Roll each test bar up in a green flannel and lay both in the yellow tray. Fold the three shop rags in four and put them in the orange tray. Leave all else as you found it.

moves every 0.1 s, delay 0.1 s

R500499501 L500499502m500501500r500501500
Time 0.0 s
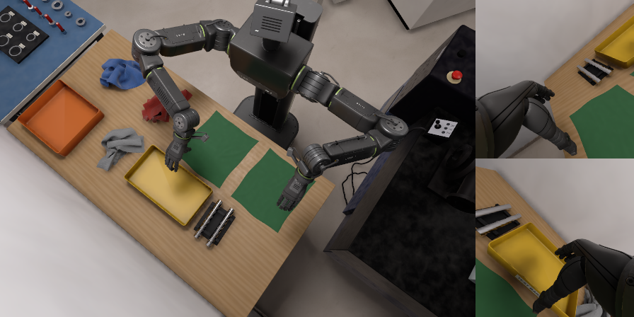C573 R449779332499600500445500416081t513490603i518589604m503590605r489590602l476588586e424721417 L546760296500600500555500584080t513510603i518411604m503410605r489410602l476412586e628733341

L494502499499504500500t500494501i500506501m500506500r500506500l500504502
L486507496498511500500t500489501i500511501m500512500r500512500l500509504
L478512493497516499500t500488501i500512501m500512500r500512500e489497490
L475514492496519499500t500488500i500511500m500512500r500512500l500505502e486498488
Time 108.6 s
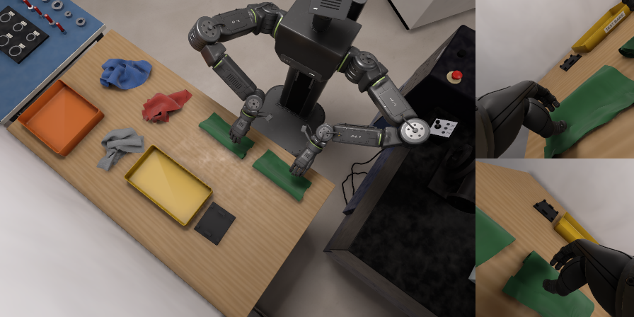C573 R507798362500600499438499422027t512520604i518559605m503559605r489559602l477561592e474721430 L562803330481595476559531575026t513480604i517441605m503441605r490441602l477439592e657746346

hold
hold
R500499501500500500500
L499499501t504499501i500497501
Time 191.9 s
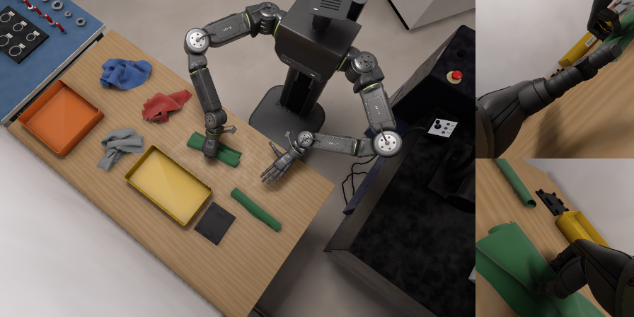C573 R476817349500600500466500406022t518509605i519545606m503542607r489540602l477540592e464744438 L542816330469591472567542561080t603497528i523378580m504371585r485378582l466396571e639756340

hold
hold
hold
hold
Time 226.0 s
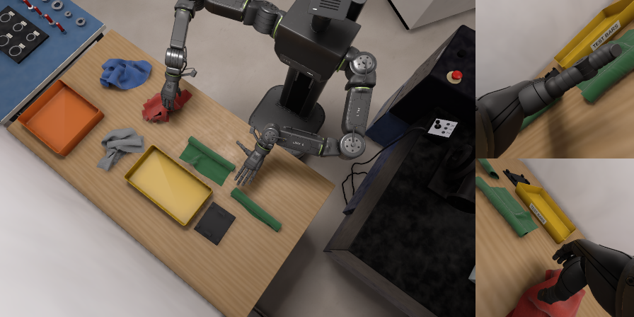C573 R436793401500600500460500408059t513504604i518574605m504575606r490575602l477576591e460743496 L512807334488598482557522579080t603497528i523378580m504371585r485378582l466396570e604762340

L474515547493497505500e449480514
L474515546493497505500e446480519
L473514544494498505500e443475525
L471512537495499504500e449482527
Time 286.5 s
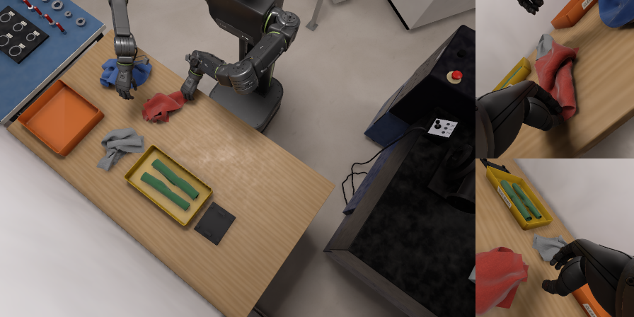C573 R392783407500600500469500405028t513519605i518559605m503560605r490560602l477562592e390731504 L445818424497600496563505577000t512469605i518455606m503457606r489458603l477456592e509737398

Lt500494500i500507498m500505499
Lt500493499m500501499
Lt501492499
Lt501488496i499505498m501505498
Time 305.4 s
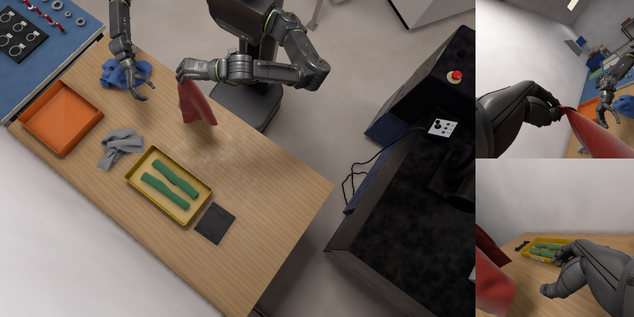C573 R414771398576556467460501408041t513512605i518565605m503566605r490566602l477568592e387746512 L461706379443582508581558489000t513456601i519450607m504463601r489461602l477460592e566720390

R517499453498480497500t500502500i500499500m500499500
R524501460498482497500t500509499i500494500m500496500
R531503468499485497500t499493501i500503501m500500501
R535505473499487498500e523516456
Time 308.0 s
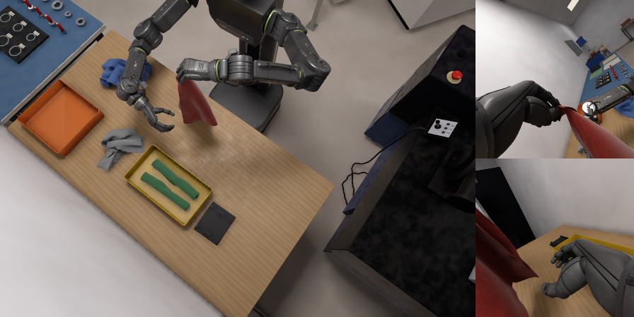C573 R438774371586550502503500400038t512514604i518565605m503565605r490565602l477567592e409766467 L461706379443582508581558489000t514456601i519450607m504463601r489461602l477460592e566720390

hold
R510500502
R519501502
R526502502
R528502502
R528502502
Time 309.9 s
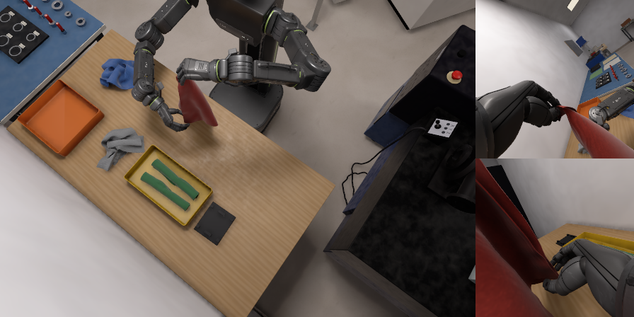C573 R453776371586550502503500400022t512521604i518556605m503556605r490558602l477561592e409770467 L461706379443582508581558489000t514456601i520450607m504463601r489461602l477460592e566720390

Rt500504500i500495500m500495500r500496500l500495500
Rt500504500i500495500m500495500r500496500l500495500
Rt500504500i500495500m500494500r500496500l500494500
Rt500504500i500495500m500494500r500496500l500494500
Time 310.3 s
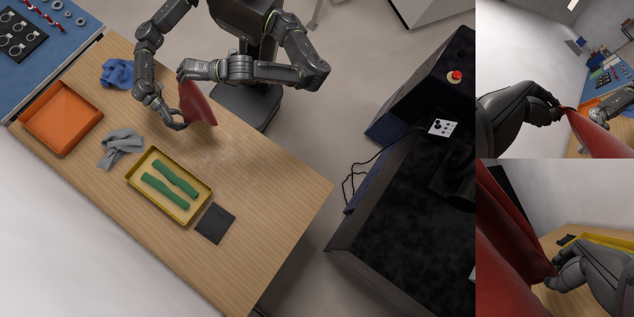C573 R453776371586550502503500400011t513526604i518549605m503549606r490552602l477554592e409770467 L461706379443582508581558489000t514456601i520450607m504463601r489461602l477460592e566720390

Rt500504500i500495500m500494500r500496500l500494500
Rt500504500i500494500m500495500r500496500l500494500
Rt500504500i500494499m500494499r500496500l500494500
Rt500504500i500494498m500494499r500496500l500494500
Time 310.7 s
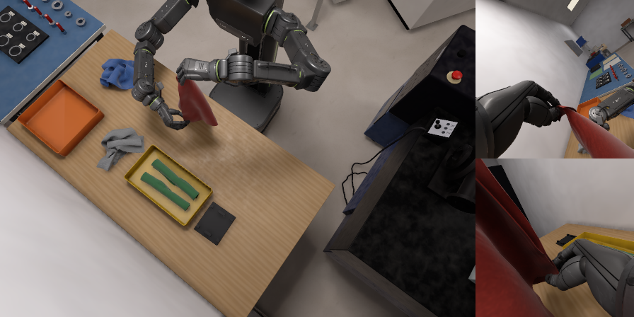C573 R453776371586550502503500400001t513530605i518543606m503543606r490547602l477546592e409770467 L461706379443582508581558489000t514456601i520450607m504463601r489461602l477460592e566720390

Rt500506500i500495499r500495500l500494500
Rt500507500i500496499r500495500
Rt500505499i499498500m500499500r500494500
Rt502519492i498491496m501494497r500495500
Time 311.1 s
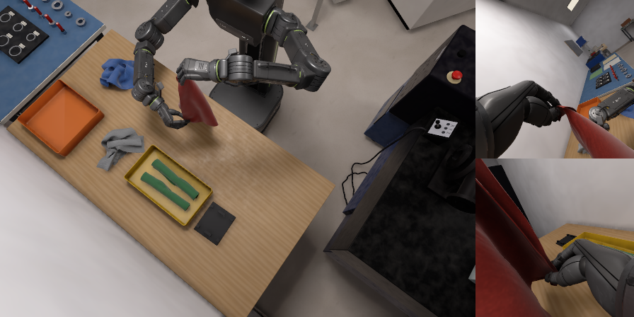C573 R453776371586550502503500400000t513531606i519543606m503540606r489541602l477540592e409770467 L461706379443582508581558489000t514456601i520450607m504463601r489461602l477460592e566720390

Rt504533483i497482491m501490494
Rt506542474i497478488m501487493
Rm501488493
hold
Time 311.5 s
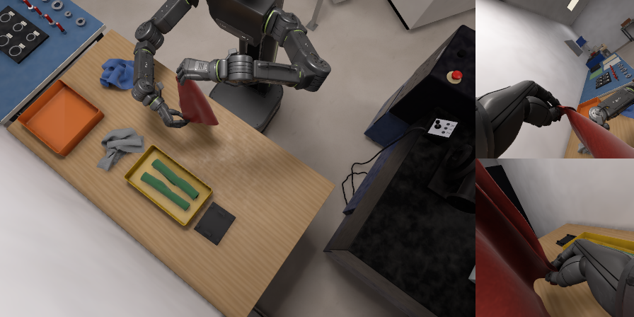C573 R453776371586550502503500400000t513532605i518542605m504538606r489538602l477540592e409770467 L461706379443582508581558489000t514456601i520450607m504463601r489461602l477460592e566720390

hold
hold
hold
hold
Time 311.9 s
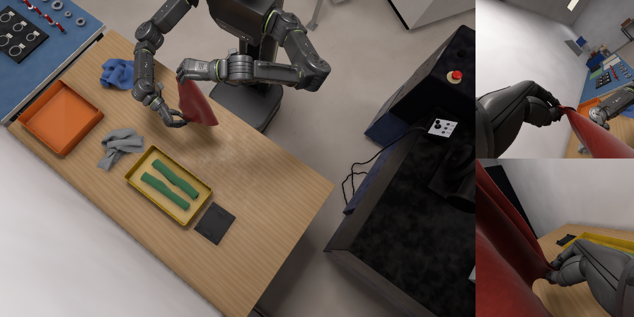C573 R453776371586550502503500400000t513532605i518542605m503538605r489538602l477540592e409770467 L461706379443582508581558489000t514456601i520450607m504463601r489461602l477460592e566720390

hold
hold
hold
hold
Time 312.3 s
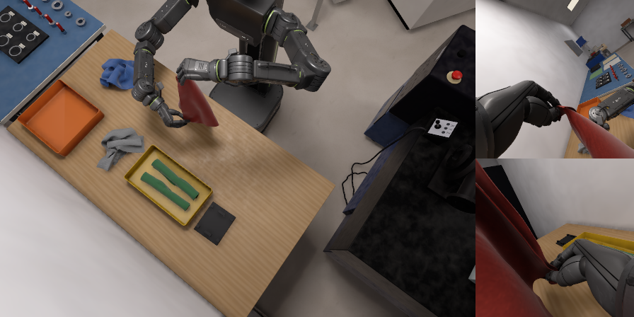C573 R453776371586550502503500400000t513532605i518542606m503538605r489538602l477540592e409770467 L461706379443582508581558489000t513456601i520450607m504464601r489461602l477460592e566720390

hold
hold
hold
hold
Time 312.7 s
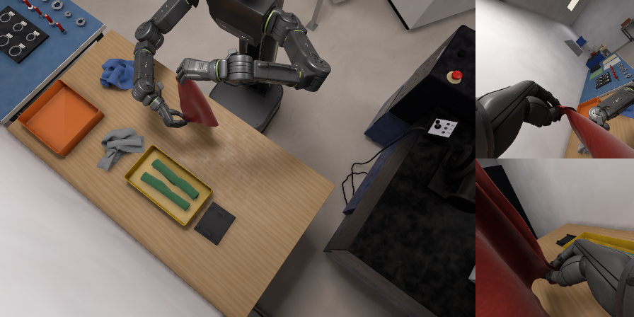C573 R453776371586550502503500400000t513532605i518542606m503538605r489538602l477540592e409770467 L461706379443582508581558489000t513456601i520450607m504464601r489461602l477460592e566720390

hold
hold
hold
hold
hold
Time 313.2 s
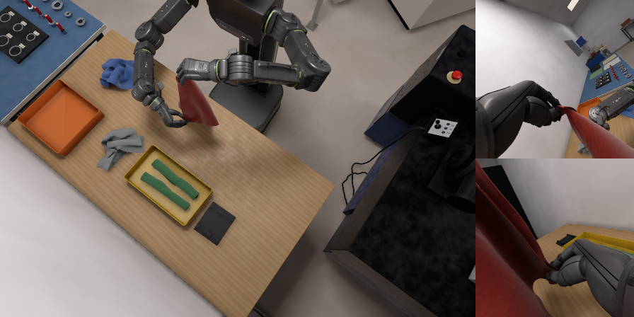C573 R453776371586550502503500400000t513532605i518542606m503538605r489538602l477540592e409770467 L461706379443582508581558489000t513456601i520450607m504464601r489461602l477460592e566720390

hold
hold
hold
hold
R495496504500502502500 L501497499500499499500
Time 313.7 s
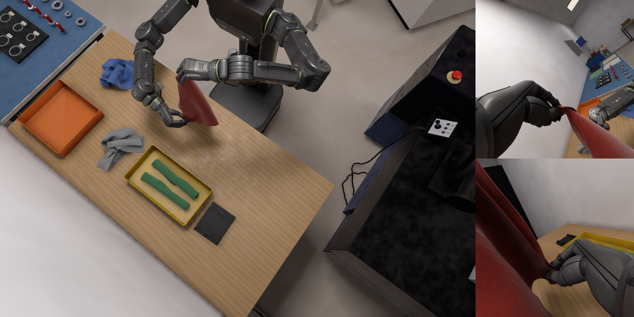C573 R453776371586550502503500400000t513532605i518542606m503538605r489538602l477540592e409770467 L461706379443582508581558489000t513456601i520450607m504464601r489461602l477460592e566720390

R489492506500504505500 L503495497500497498500
R483488509500506508500 L504493495500495498500
R481486511501507509500 L504493494500494498500
R479483512501509511500 L503493492500493498500
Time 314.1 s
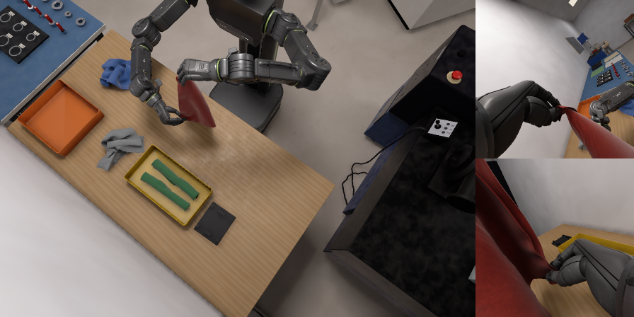C573 R448774373583556498498500400000t513533605i518542606m503538605r489538602l477540592e406767470 L462705378444583506582556492000t513456601i520450607m504464601r489461602l477460592e566719391

R478482513501509512500 L503494490501492497500
R477480515501510513500 L502495488501492497500
R477478516501510513500 L501496487501492497500
R477477517501511514500 L500498486500491497500
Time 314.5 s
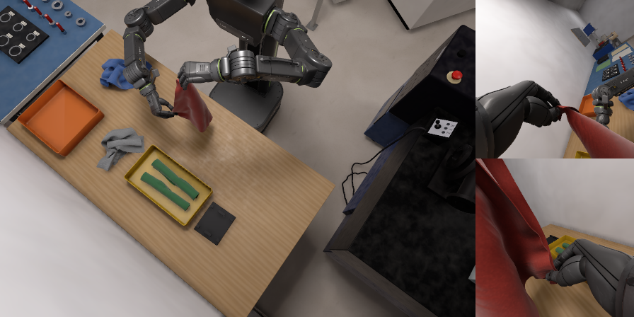C573 R439767377572568489485500401000t513533605i518542606m503537605r489538602l477540592e399758477 L463703373447585502585553501000t514456601i520450607m504464601r489461602l477460592e566716392

R477476517501512515500 L499499485500491496500
R477475518501512516500 L499502484500490496500
R478474518501512516500 L497504484500490496500
R479474518501512516500e494470514 L496507483500490496500
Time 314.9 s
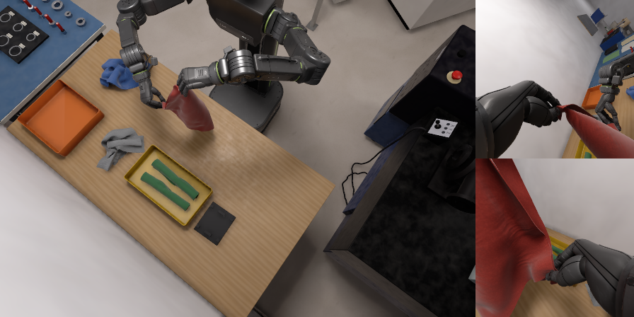C573 R431759383556580480471497404000t513533605i518542606m503537605r489538602l477540592e395749484 L463704366451587496586549511000t514456601i519450607m504464601r489461602l477460592e564713393

R480475518501513516500 L495510483500490497500
R480475518501513516500 L494513482501489497500e492495501
R482476517501513516500 L492515483501489496500e491494501
R483477517502513517500 L491518484500490496500e490495501
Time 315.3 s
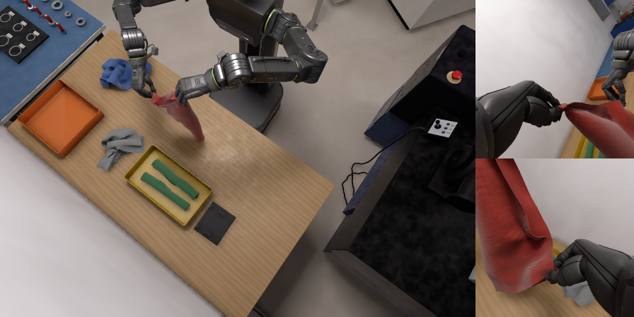C573 R423751388536590474457491410000t513533605i518543606m503537605r489538602l477540592e393739489 L460708360456589492587545523000t513456601i519450607m504465600r489461602l477460592e562712394

R485478516502513517500e502474507 L490520484500490496500
R486479515502512516500e504471507 L489522484500490497500
R488480515501512515500e505469508 L489523484500490497500
R489481514501512515500e507468508 L488524485500490497500
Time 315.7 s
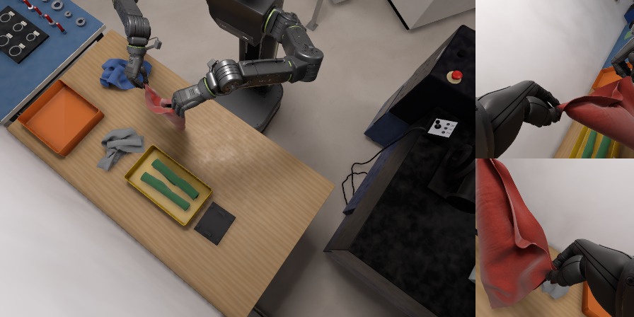C573 R417744393514595472447483417000t513533605i518543606m503537605r489538602l477540592e394730492 L457716354461591488585541533000t513456601i519449607m504465600r489461602l477460592e558711394

R491482513501511515500e508469507 L487524486500491497500
R492483512501511514500e510470505 L486524487500491497500
R493485511501510513500e511471504 L486524488500492497500
R495486510501509512500e512472503 L487523489500492497500
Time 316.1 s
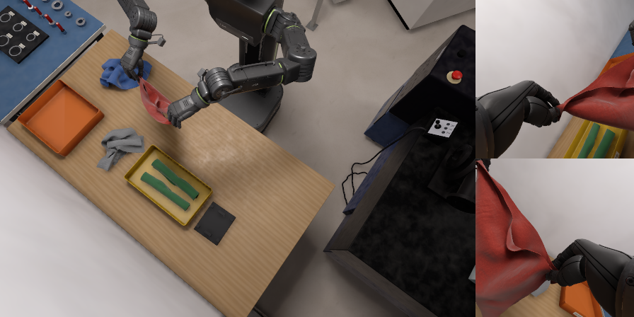C573 R413739397496596472440475424000t513533605i518543606m503537605r489538602l477540592e396721495 L452724349465593484583538541000t513455601i519449607m504465600r489461602l477460592e554711393

R496487510501509511500e513473503 L487522490500493497500
R498488509501508510500e512477501 L487520491500494498500
R499489508501507509500e511481500 L488517491500495498500
Re507488499 L492511494
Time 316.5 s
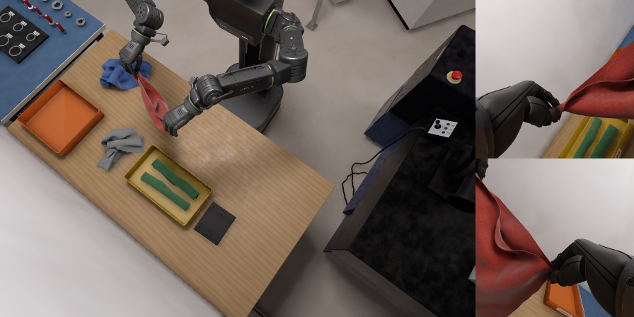C573 R411735400481595474436468430000t513533605i518543606m503537605r489538602l477540592e400712496 L448731345470594483581535548000t513455601i519449607m504465600r489461602l477460592e548711393

R500496503
L500501501500499500500
L501499502
hold
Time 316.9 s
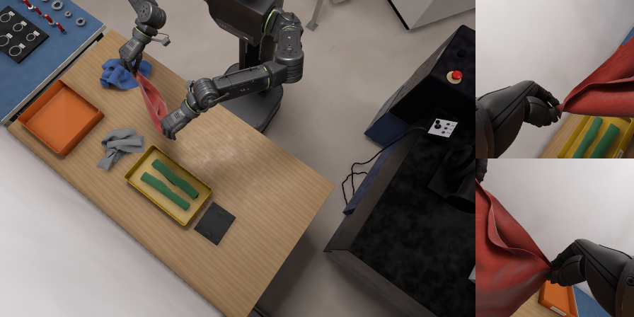C573 R411733401477594475436466431000t513533605i518543606m503537605r489538602l477540592e402709497 L446734343471594482580534550000t513455601i519449607m504465600r489461602l477460592e546712393

hold
hold
R501500501
R501501501
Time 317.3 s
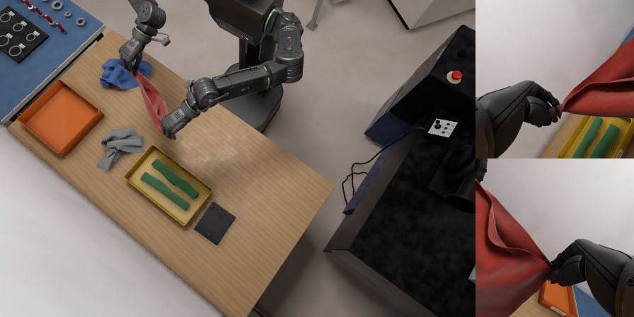C573 R411733401477594475436466431000t513533605i518543606m503537605r489538602l477540592e402709497 L446734343471594482580534550000t513455601i519449607m504465600r489461602l477460592e546712393

hold
hold
hold
R501499501
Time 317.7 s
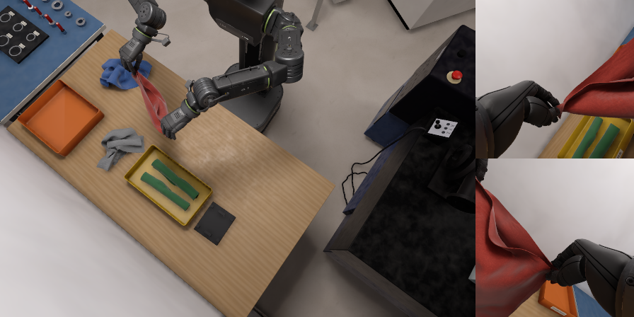C573 R411734401477594475436466431000t513533605i518543606m503537605r489538602l477540592e402709497 L446733343471594482580534550000t513455601i519449607m504465600r489461602l477460592e546712393

hold
hold
hold
hold
hold
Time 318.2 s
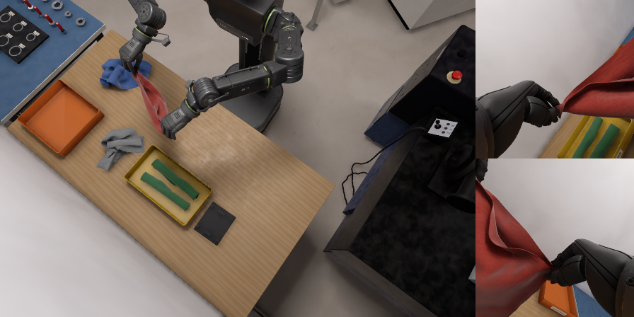C573 R411734401477594475436466431000t513533605i518543606m503537605r489538602l477540592e402709496 L446733343471594482580534550000t513455601i519449607m504465600r489461602l477460592e546712393

hold
R500499503t505537478i497478488m502491494
R499499504t503530485i497482492m501493496e502497503
R498499506t502522490i498486494m501495497e503494505
R498499506t501518493i498488495m501496498e503493506
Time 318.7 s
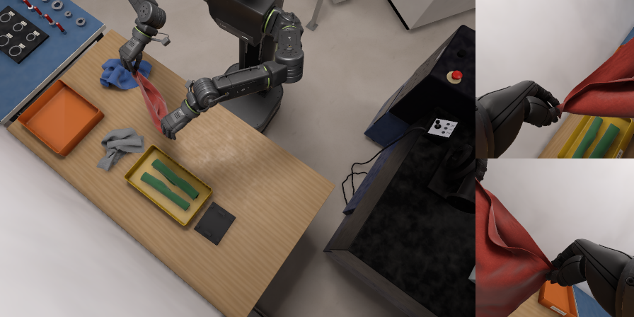C573 R410734402477594475436466431000t513533605i518543606m504538605r489538602l477540592e402708498 L446734343471594482580534550000t513455601i519449607m504465600r489461602l477460592e546712393

R498499506t501515494i499491496m500497498e502494506
R498500505t501513496i500492497m500498499e502494505
R498499505t501511497i500492497e503494505
R498499505t500509497m501498499e503494505
